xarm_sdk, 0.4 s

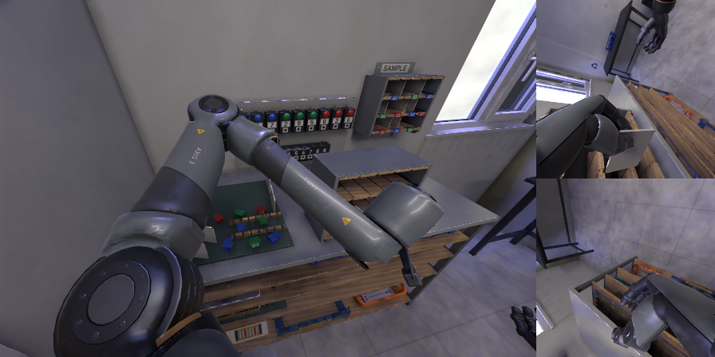R 676 -269 75, 86 49 11, 24 -19 -95, 40, tips 17 19 123, 26 75 125, 6 75 125, -15 75 121. L 523 63 192, 29 42 -86, -82 57 0, 0, tips 16 -41 124, 24 -56 125, 6 -55 124, -14 -43 56. Base. Head 44 33. Camera 115 61 550, 61 58 -54, 69 -72 0
right.set_servo_cartesian([676.4, -268.9, 75.3, -83.1, -16.5, -62.5])
right.set_gripper_position(350)
right.move_thumb(16.9, 18.8, 123.3)
right.move_index(26.0, 74.6, 125.0)
right.move_middle(5.6, 75.1, 124.6)
right.move_ring(-15.1, 75.2, 121.0)
left.set_servo_cartesian([523.3, 63.0, 191.6, 179.9, 30.8, -124.9])
left.set_gripper_position(0)
left.move_thumb(16.3, -40.9, 123.5)
left.move_index(24.3, -56.4, 124.7)
left.move_middle(5.6, -55.3, 124.4)
left.move_ring(-13.5, -42.5, 56.4)
base.move(0.0, 0.0, 0.0)
head.move(43.7, 32.9)

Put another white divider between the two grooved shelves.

right.set_servo_cartesian([676.0, -268.2, 75.9, -83.1, -16.5, -62.5])
right.set_gripper_position(346)
right.move_thumb(17.3, 19.5, 123.9)
right.move_index(25.9, 74.5, 125.2)
right.move_middle(5.6, 74.7, 124.6)
right.move_ring(-14.8, 74.9, 121.1)
left.set_servo_cartesian([540.5, 74.9, 181.6, 180.5, 30.7, -127.5])
left.move_thumb(19.3, -60.9, 115.3)
left.move_index(23.4, -45.7, 120.7)
left.move_middle(5.6, -46.8, 120.0)
left.move_ring(-13.3, -42.2, 57.1)
